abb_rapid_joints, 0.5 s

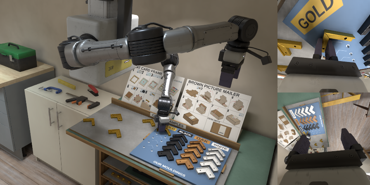R joints 108 14 -93 73 -73 96 -121, 584 -35 589, 0 0 -100, 0 -100 0, 94. L joints 13 62 -78 116 28 -59 114, 201 310 39, 0 0 -100, 71 -71 0, 13. Torso joints 623. Base. Camera 732 -906 902, -46 78 -43, 84 53 7
T_ROB_R: MoveAbsJ [108.4,14.3,-93.2,72.9,-73.3,96.5,-120.9], vmax, fine, tool0;
T_ROB_R: g_MoveTo 94.0;
T_ROB_L: MoveAbsJ [13.3,62.1,-78.5,115.7,27.8,-58.7,113.9], vmax, fine, tool0;
T_ROB_L: g_MoveTo 13.3;
Set_torso [622.6];
Set_base [0.0,0.0,0.0];

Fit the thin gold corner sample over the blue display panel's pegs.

T_ROB_L: MoveAbsJ [13.3,62.0,-78.5,115.5,27.7,-58.6,113.8], vmax, fine, tool0;
T_ROB_L: g_MoveTo 28.2;
